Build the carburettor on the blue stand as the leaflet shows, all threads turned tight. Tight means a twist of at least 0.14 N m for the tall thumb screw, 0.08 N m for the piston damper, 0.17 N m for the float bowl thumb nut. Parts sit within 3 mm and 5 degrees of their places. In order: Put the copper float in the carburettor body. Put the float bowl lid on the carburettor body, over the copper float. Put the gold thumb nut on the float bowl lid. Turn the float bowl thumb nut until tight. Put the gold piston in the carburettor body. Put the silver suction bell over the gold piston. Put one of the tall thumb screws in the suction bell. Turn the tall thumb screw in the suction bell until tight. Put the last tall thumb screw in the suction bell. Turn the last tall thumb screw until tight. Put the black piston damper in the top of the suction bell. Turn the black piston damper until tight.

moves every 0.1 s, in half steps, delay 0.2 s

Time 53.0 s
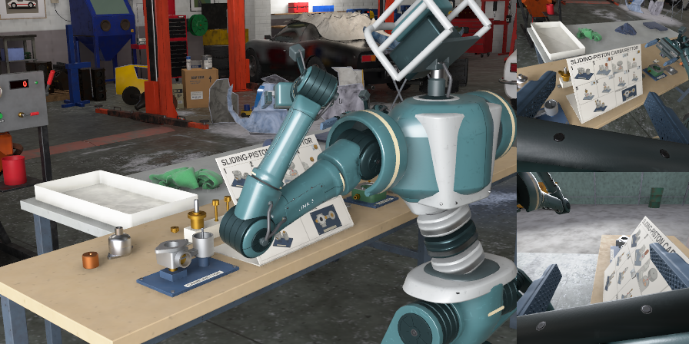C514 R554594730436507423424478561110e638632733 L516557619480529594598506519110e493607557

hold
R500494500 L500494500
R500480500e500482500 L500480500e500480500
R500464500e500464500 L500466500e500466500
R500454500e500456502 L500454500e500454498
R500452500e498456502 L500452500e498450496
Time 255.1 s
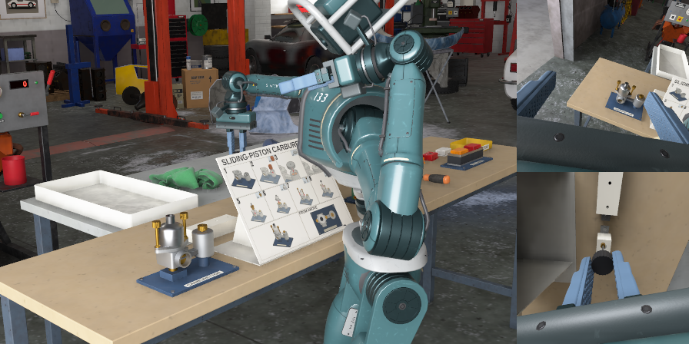C514 R478610741500600501406500534024e543566771 L516541562414529542545506589110e552591505

R439490413498458500500e404460479
R443492411498458500500
R447490410500456502500
R451492408500456502500
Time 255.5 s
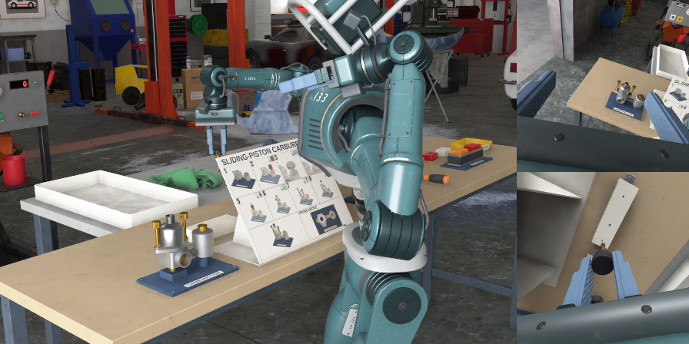C514 R465606722501600500400501502024e521558766 L516541562414529542545506589110e551591506

R455492404498456500500
R459492402498456500500
R463492402498456500500e423478439
R469492398498456500500e429476435
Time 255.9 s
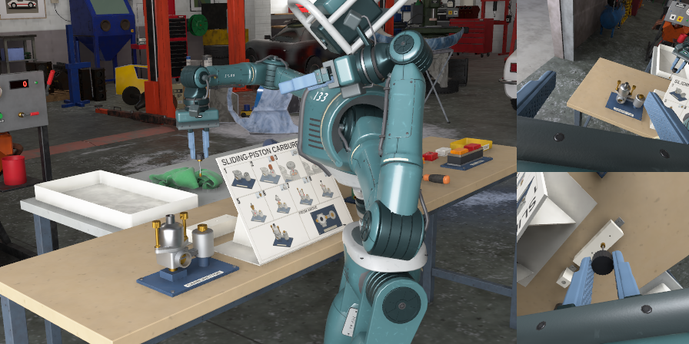C514 R454604701501600500405501468024e502553755 L516541562414529542545506589110e551591506

R475490398500458502500
R479492396500458502500
R481494396498456500500
R483496396498456500500
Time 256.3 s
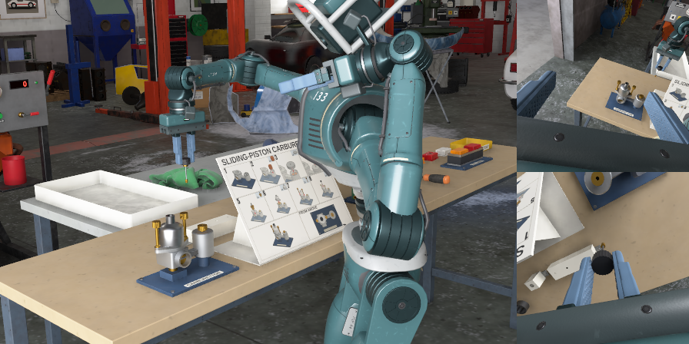C514 R448602678500600501421500439024e487549739 L516541562414529542545506589110e551591506

R483502400498460500500
R485510404498464500500e461498418
R489522418498474500500
R491530438500484502500
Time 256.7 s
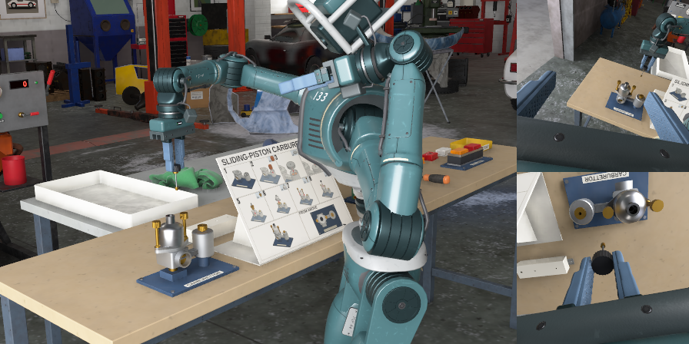C514 R445602656501600500444500417024e477548721 L516541562414529542545506589110e551591506

R494532464
R498528484500498500500
R498518496
hold
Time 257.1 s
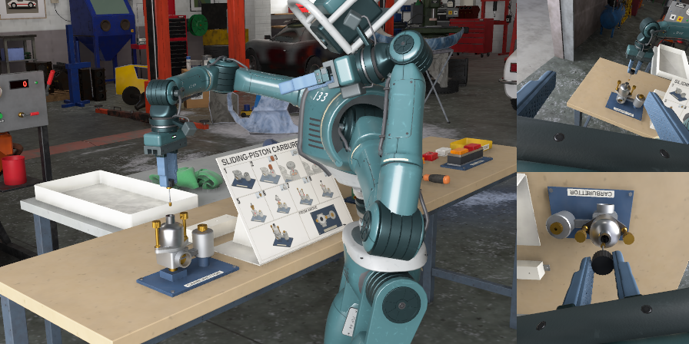C514 R443608644500600500453500411024e473551712 L516541562414529542545506589110e551591506

hold
hold
R502504502498500502500
R502510504
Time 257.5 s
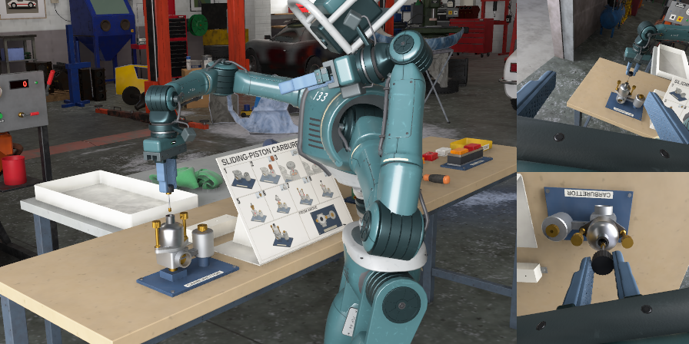C514 R443610644500600500454500411024e473552712 L516541562414529542545506589110e551591506

R500514504500500502500
R500516502
R500520500
R500526500
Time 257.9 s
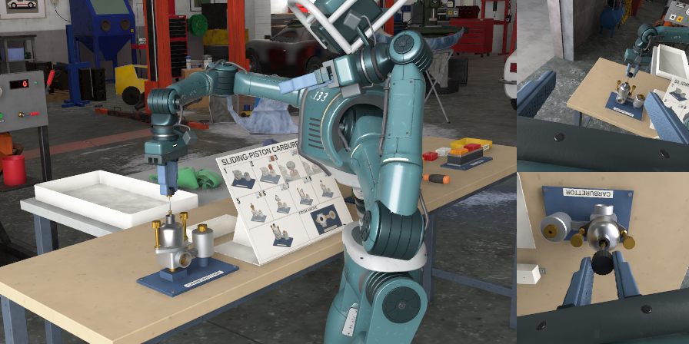C514 R443613644499600500454499411024e473553713 L516541562414529542545506589110e551591506

R500530500
R500532500
R500530500
R500526500
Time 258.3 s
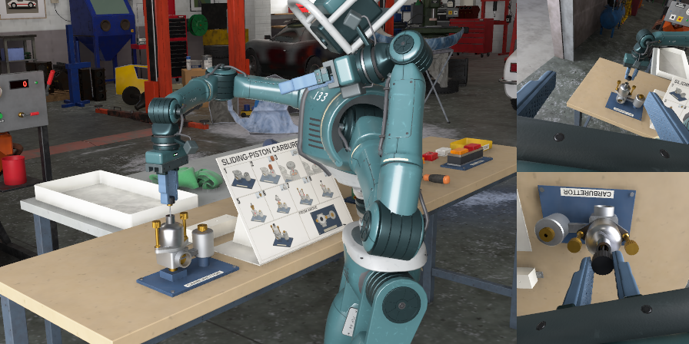C514 R443619644499600500454499411024e473556713 L516541562414529542545506589110e551591506

R500518500
R500512498
R500508498
R500504500
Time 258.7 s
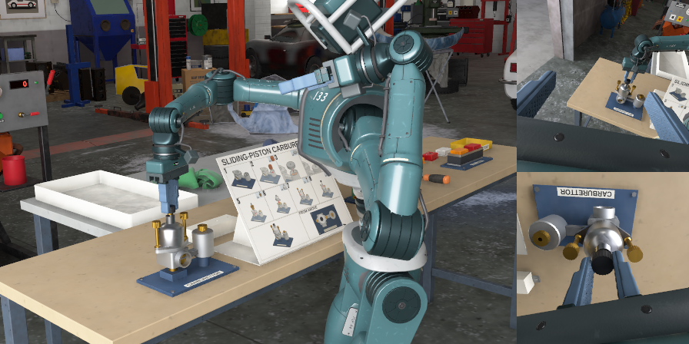C514 R443623644499600500454499411024e472558713 L516541562414529542545506589110e551591506

hold
hold
R502502500498546500500
R502502502498592500500
R502502502498608500500e502488502
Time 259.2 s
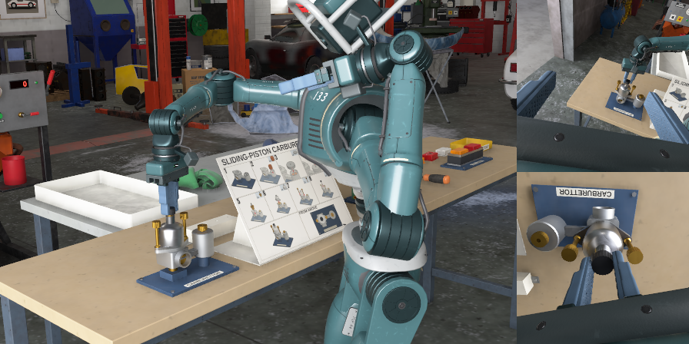C514 R443624644499600500450499413024e472559713 L516541562414529542545506589110e551591506

R502502500498610500500
R502502500500610498500
R502502500500610498500
R502502500500610500500
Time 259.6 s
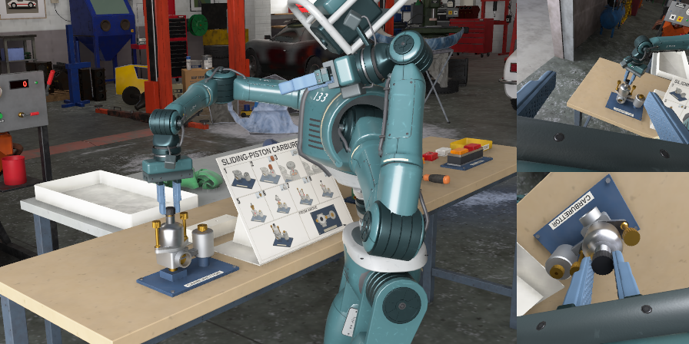C514 R443624644499600500403498477024e473557712 L516541562414529542545506589110e551591506

R502502500500610500500
R502502500498610498500
R502502500498610498500
R502502498500610500500e500486494
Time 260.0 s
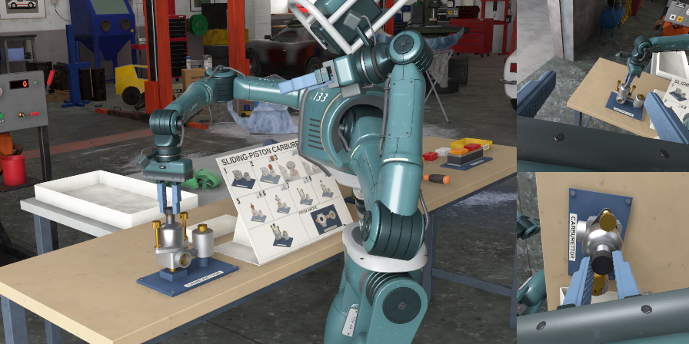C514 R443624644498600500418499557024e473556712 L516541562414529542545506589110e551591506

R502502498500610498500
R502502498498610498500
R502502498500610500500
R502502498500610498500
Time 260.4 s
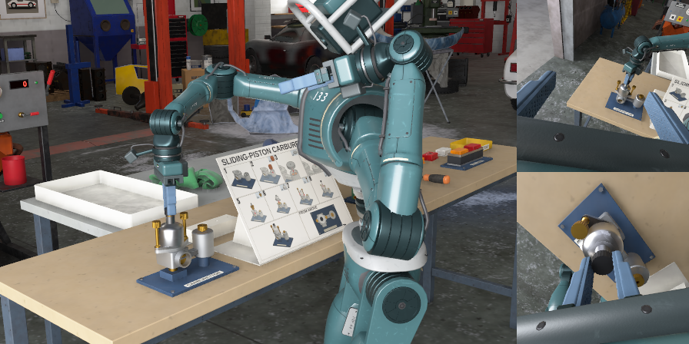C514 R443624644499600500487500599024e473553712 L516541562414529542545506589110e551591506

R502502498498610498500
R502502498498610500500e502484496
R500502498500610500500
R500502498500608498500
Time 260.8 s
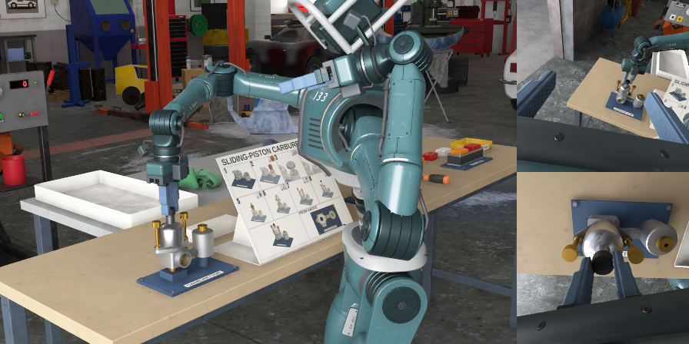C514 R443624644499600500565501576024e473551711 L516541562414529542545506589110e551591506

R500502498498602500500
R500502498498564500500
R500502498500522500500
hold
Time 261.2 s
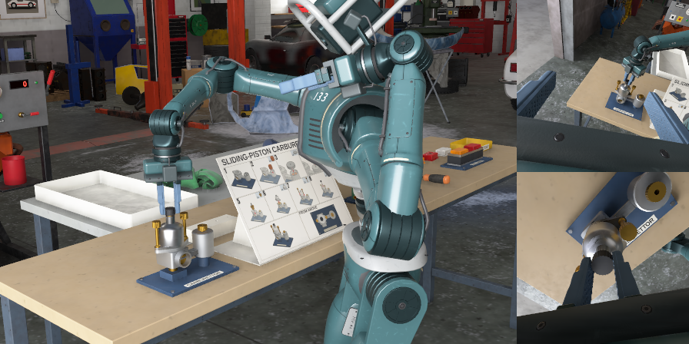C514 R443624644498600500599502510024e473549710 L516541562414529542545506589110e551591506

hold
R500502498500500500510
hold
hold
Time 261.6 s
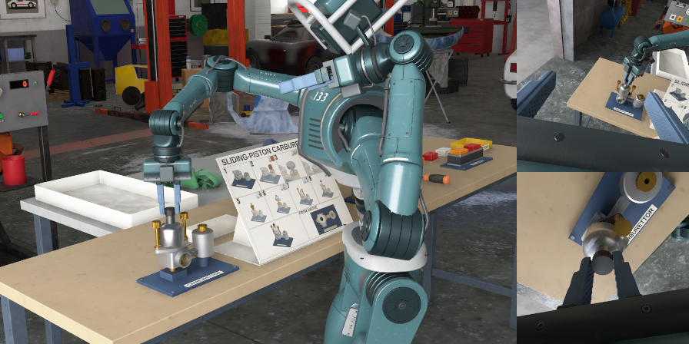C514 R443624644499600500600502506025e473549710 L516541562414529542545506589110e551591506

hold
R500498500500490500500
R500498502500452500500
R500498502500412500500
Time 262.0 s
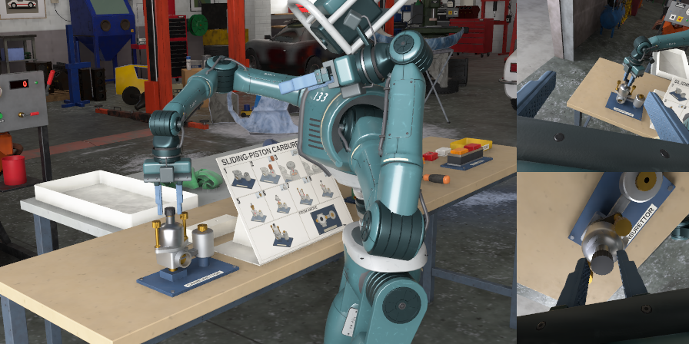C514 R443624644499600500600501509034e473549710 L516541562414529542545506589110e551591506

R500498502500394500500
R500500500500390500500
R500500500500390500500
R500500500500390500500
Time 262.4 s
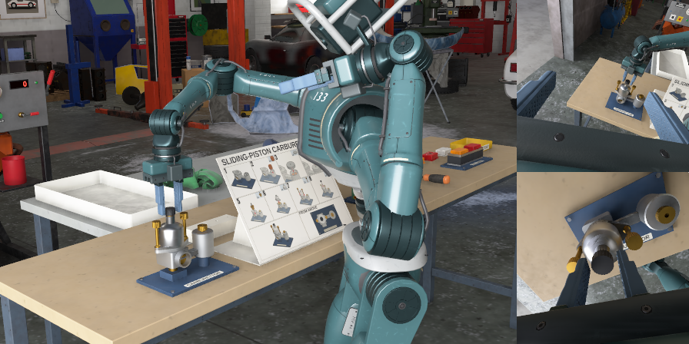C514 R443624644499600500568501573034e473552711 L516541562414529542545506589110e551591506

R500500500500390500500e500504502
R500500500500390502500
R500500500500388502500
R500500500500388500500
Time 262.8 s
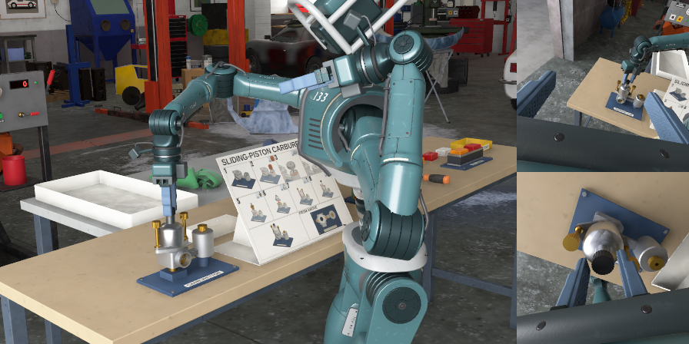C514 R443624644499600500491500600034e473554712 L516541562414529542545506589110e551591506

R500500500500390500500
R500500500500392500500
R500500500500390500500
R500500500500388500500e500502500
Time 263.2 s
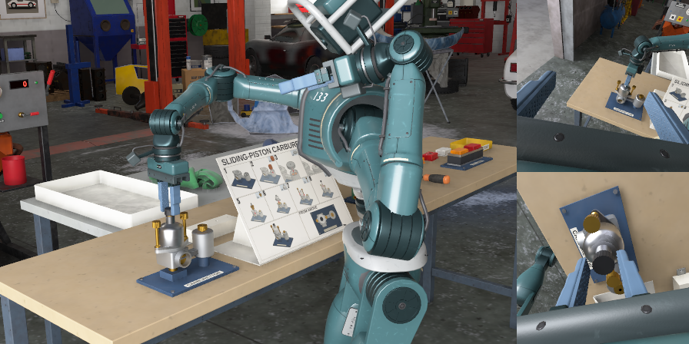C514 R443624644499600499420499561034e473556712 L516541562414529542545506589110e551591506

R500502500500390500500
R500500500500390500500
R500500500500390500500
R500500500500390502500
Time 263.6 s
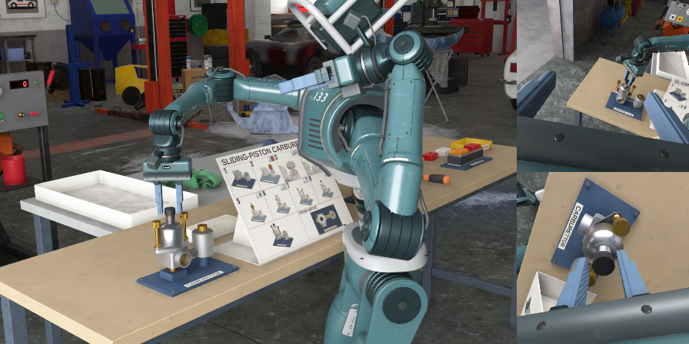C514 R443624644499600499402499481034e472557712 L516541562414529542545506589110e551591506

R500500500500390502500
R500500500500390500500
R500500500500390500500e500500500
R500500500500390500500
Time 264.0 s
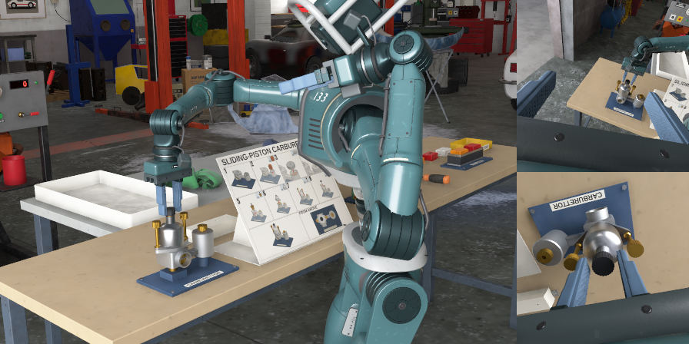C514 R443624644499600499448499414034e472559713 L516541562414529542545506589110e551591506

R500500500500390500500
R500500500500390500500
R500500500500390502500
R500500500500396502500
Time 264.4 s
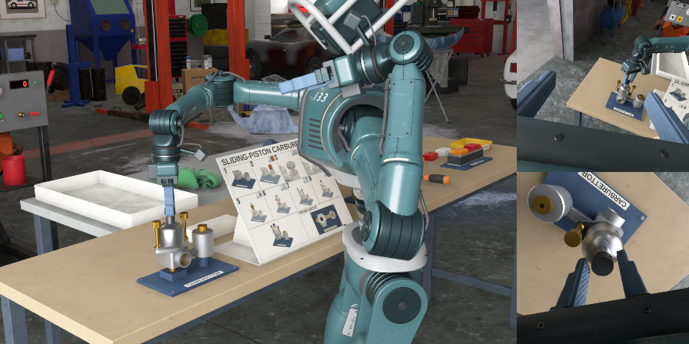C514 R443624644499600499528499404034e472560713 L516541562414529542545506589110e551591506

R500500500502436500500
R500500500502478500500
R500500500500496500500
R500500500500500500485
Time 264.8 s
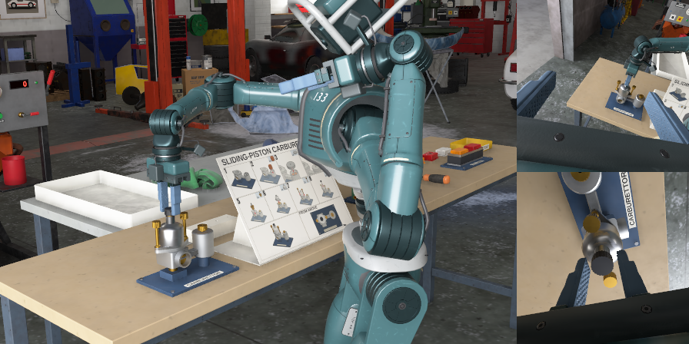C514 R443624644499600500571501429034e472561713 L516541562414529542545506589110e551591506

hold
hold
hold
R502500500500508500500
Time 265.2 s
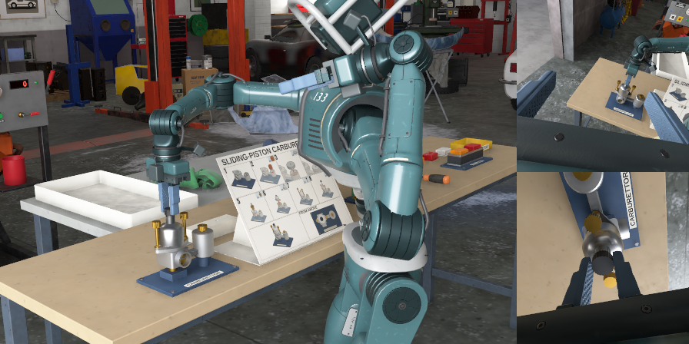C514 R443624644499600500571501429025e472561713 L516541562414529542545506589110e551591506

R502500500498546500494e500494500
R502500500498588500500
R502500500500606500500
R502500500500610498500
